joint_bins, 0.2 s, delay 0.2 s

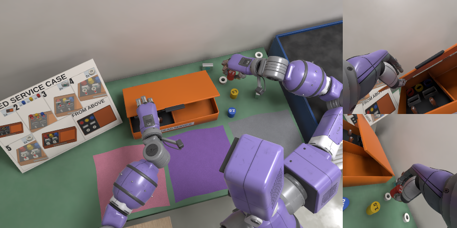R joints 105 79 -47 120 74 -68 20, 527 -304 122, 24 -6 -97, 92 33 21, 24, tips 15 26 124, 24 64 126, 6 66 125, -10 42 56. L joints 133 48 -87 122 32 -52 72, 598 37 167, 57 -27 -78, -70 33 -63, 21, tips 15 -29 124, 21 -65 126, 4 -65 125, -12 -65 121. Torso joints 303. Base. Camera 114 297 1300, 33 -25 -91, -64 -77 -3

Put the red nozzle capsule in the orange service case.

128 128 128 128 128 128 128 23 128 128 128 128 128 128 128 128 128 128 128 128 134 119 130 113 141 130 118 49 128 128 128 128 128 128 128 128 128 128 128 128 128 128 128 128
